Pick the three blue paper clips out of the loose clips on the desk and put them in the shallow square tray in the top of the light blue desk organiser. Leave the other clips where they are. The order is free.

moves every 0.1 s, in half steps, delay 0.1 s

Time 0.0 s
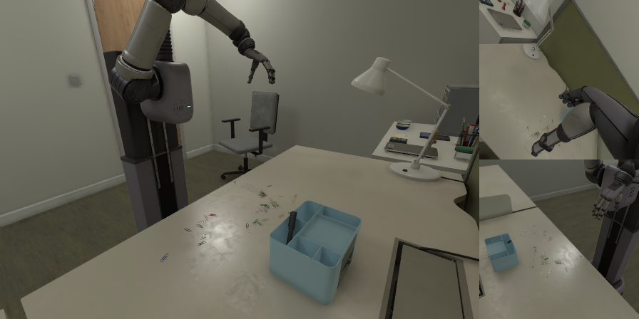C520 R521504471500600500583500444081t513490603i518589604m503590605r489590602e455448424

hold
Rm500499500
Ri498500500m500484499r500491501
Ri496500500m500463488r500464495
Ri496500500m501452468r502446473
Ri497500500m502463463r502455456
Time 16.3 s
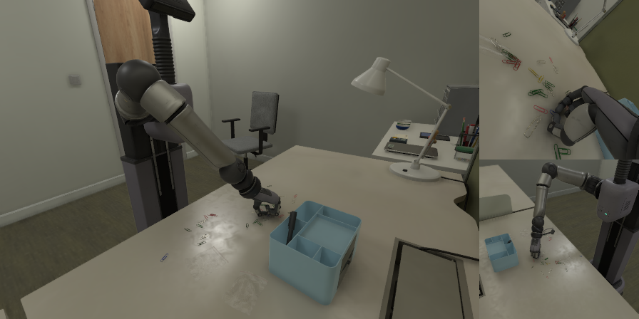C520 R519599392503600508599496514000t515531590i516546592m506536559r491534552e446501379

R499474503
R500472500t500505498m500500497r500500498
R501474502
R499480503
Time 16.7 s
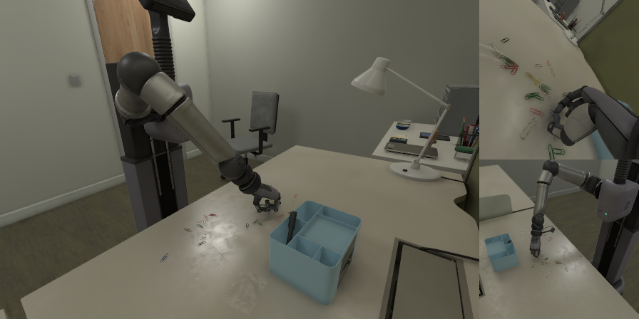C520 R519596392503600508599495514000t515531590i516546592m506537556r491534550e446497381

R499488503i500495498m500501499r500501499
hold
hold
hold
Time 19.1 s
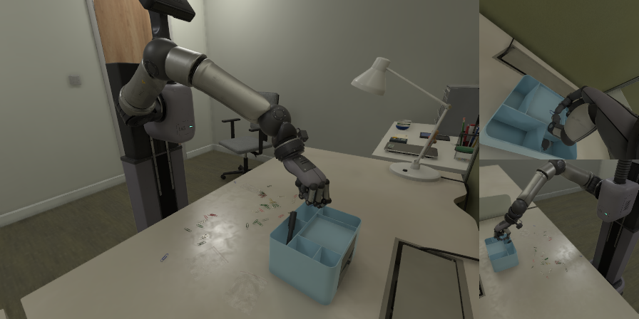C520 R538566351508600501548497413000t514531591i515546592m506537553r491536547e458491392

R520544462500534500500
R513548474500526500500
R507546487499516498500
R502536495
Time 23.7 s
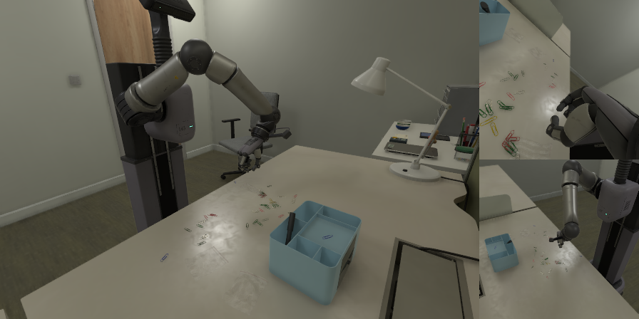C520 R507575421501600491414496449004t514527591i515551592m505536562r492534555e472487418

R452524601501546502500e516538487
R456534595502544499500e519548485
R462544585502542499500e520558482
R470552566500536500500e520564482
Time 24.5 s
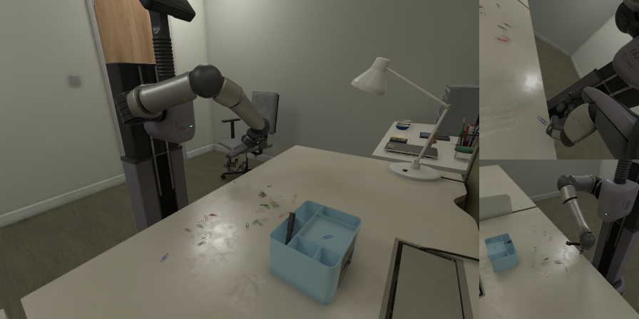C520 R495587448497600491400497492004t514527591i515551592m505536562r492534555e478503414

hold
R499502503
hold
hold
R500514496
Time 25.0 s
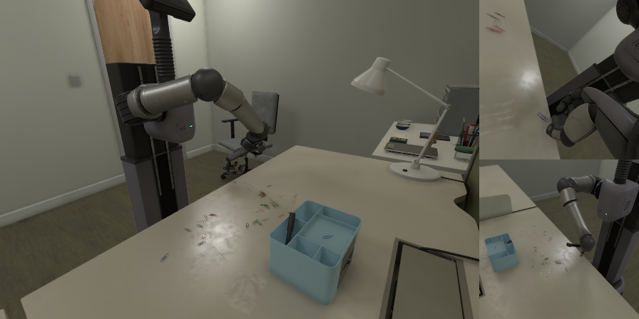C520 R494591450497600492400497498004t514527591i515551592m505536562r492534555e478505414

R500530491499500503500
R500538491
R501538493
R501532497
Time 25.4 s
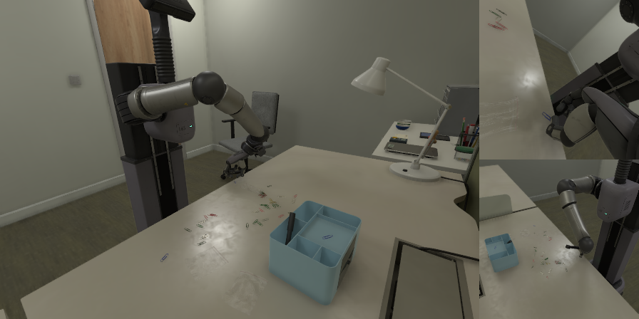C520 R494595449496600492400496498004t514527591i515551592m505536562r492534555e479508414

R500524500e502524495
hold
hold
Rt500499501
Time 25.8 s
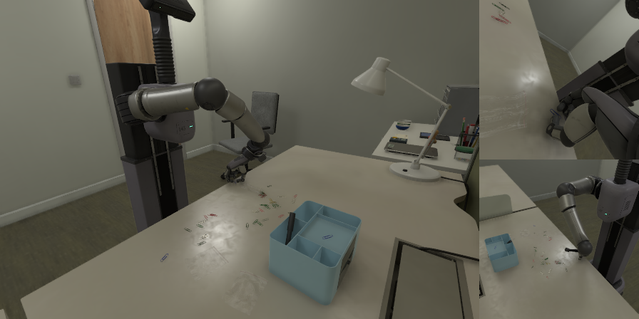C520 R494599448496600492400496498003t515528590i515551591m505536562r492534555e480511414

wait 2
Rt500503501i501496500
hold
Ri501496501
Rt500503501i500496501
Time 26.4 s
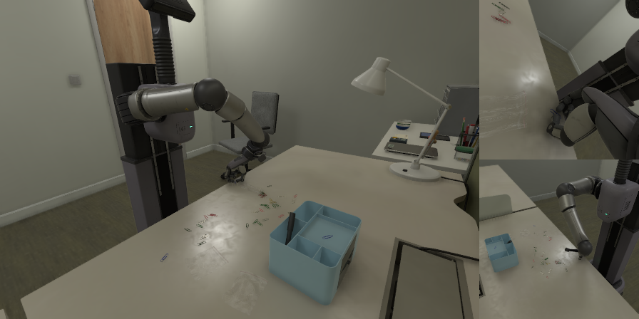C520 R494599448496600492400496498000t515530590i516548591m505536562r492534555e479512414

Ri500496500
Rt500502501i500496500
R500506500t500500499i500499499
Rt501503498i501496497m500500498r500500498
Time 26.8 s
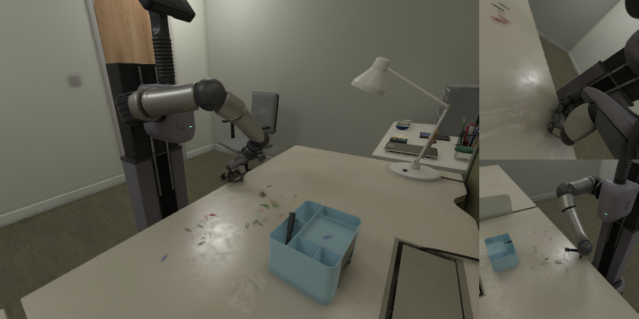C520 R494599448496600492400496498000t515531590i516546592m505536562r492534555e479511414

R500502500m500500497
R500494500r500500497
R500488500t500503499m500500497
R500480500
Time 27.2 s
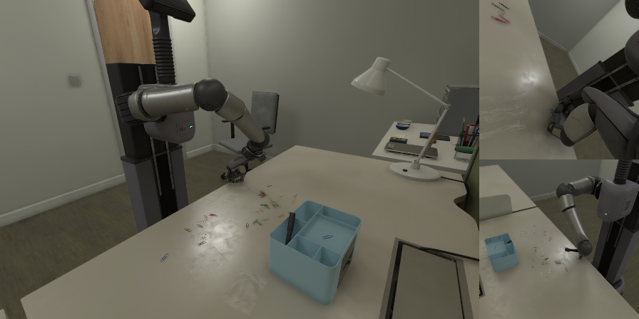C520 R494599448496600492400496498000t515530590i516546591m505536560r492534553e479512414

R498476501i500496499m500500497r500500498
R498472501
R498474501
R500478500t501505498m500500497r500500498
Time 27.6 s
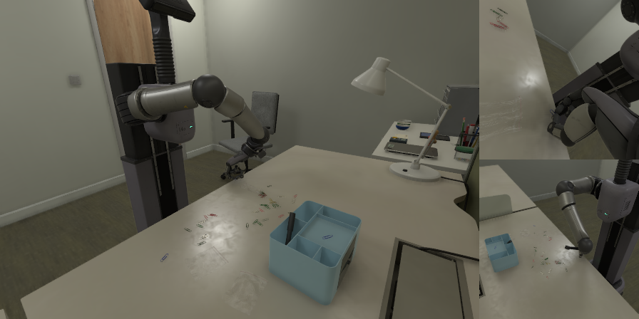C520 R494595448496600492400496498000t515530590i516546592m505536557r492534551e479509413

R501484502
hold
Ri501495497m500501499r500501499
hold
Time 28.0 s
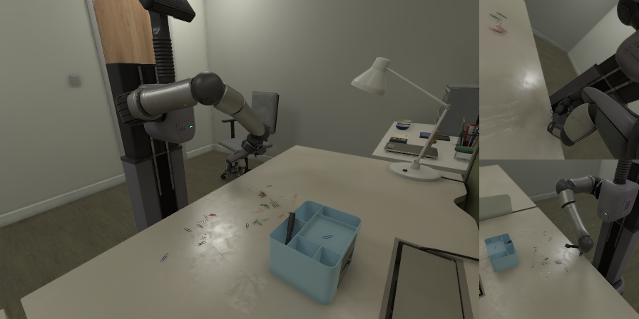C520 R494592448496600492400496498000t515531590i516546592m505536554r492534549e478507413

hold
hold
Rt500505498r500501499
R499500498
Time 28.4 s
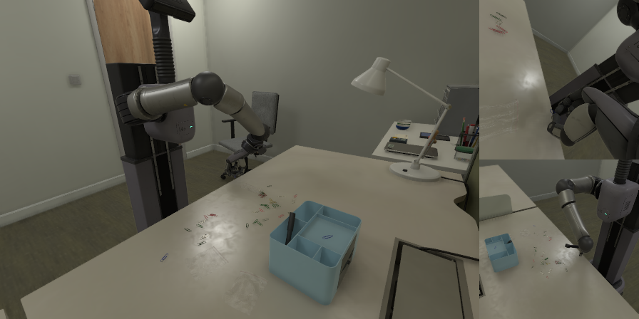C520 R494592448496600492400496498000t515530590i516546592m505537554r492535549e478507413

hold
hold
hold
hold
R506472485500488500500
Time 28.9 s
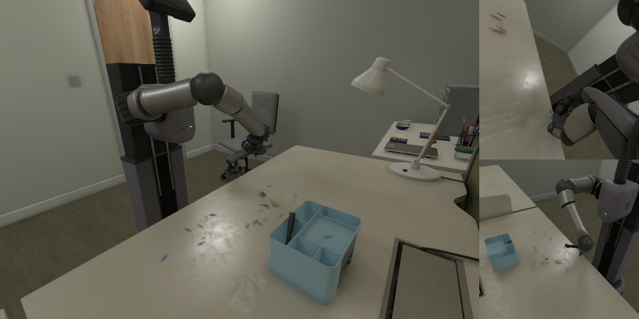C520 R494592448496600492400496498000t514530590i516546592m505537554r491535548e478507413

R513446470500476500500
R524428444500466500500
R532430426500460500500
R539444408500456500500
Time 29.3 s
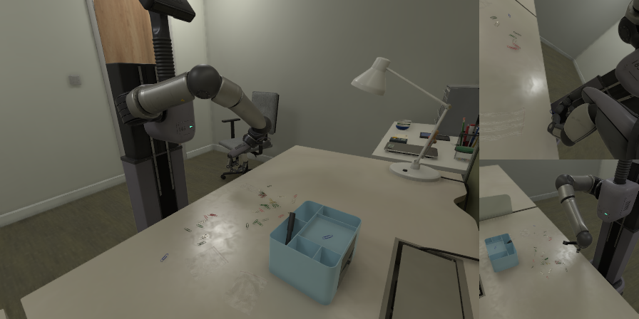C520 R497584442497600492401496483000t514530590i516546592m505537554r491535548e476503411

R542460402500454500500
R543472399500454500500
R545476398499454498500
R544478401499454498500
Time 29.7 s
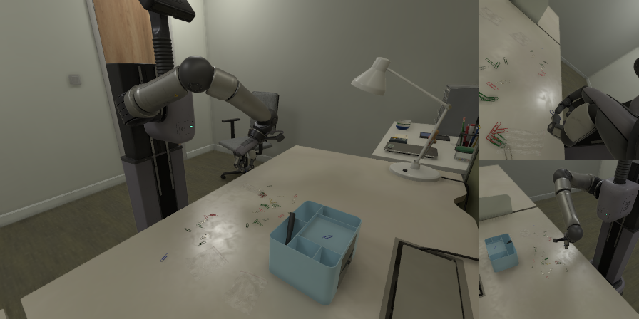C520 R504577424500600492410496457000t514530590i516546592m505537554r491535548e472498406

R542478402497454499500
R543480404498456501500
R543480404498454501500
R541480405500454500500
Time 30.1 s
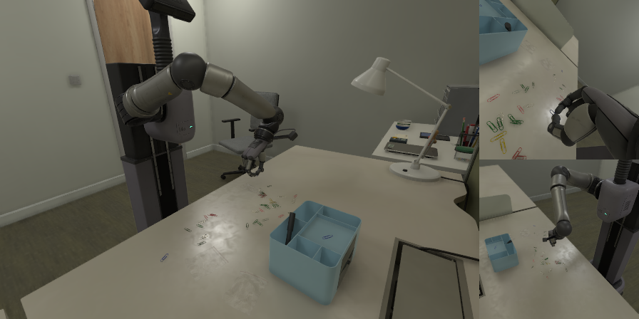C520 R512573407502600492425496434000t514530590i516546592m505537554r491535548e469496402

R541480405499454498500
R541480405499454498500
R541480405499454498500
R541480405500454500500
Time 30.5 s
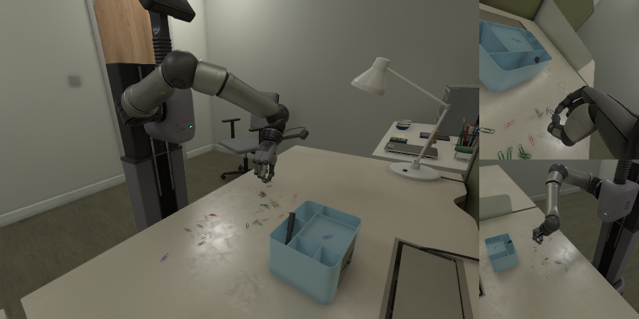C520 R519570390504600493446497416000t514530590i516546592m505537554r491535548e465495398

R541480405500454500500
R543480404500454500500
R544482401499454498500
R546486400499454498500
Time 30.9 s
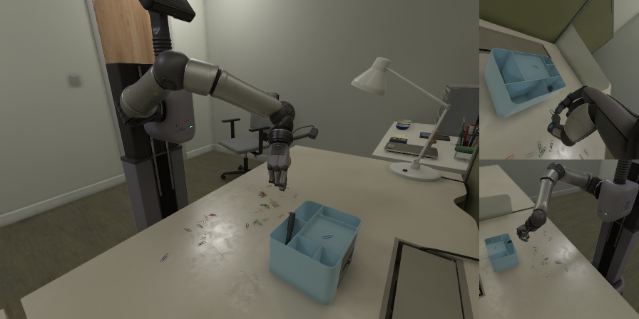C520 R527567372506600495471497404000t514530590i516546592m505537554r491535548e461496393

R545490398499454498500
R547494397499454498500
R546502396499456498500
R545518403499458498500
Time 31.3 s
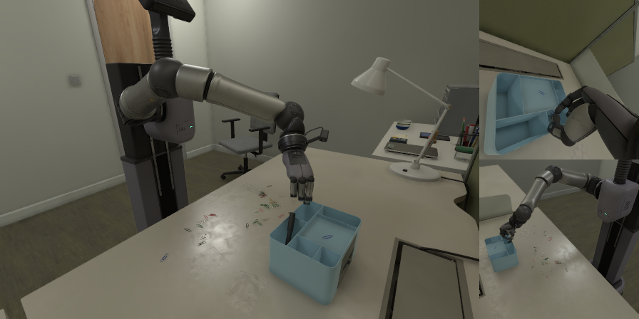C520 R535566354507600497498497400000t514530590i516546592m505537554r491535548e459500389

R540536415499460498500
R530550438499468498500
R518556463499476498500
R509550484
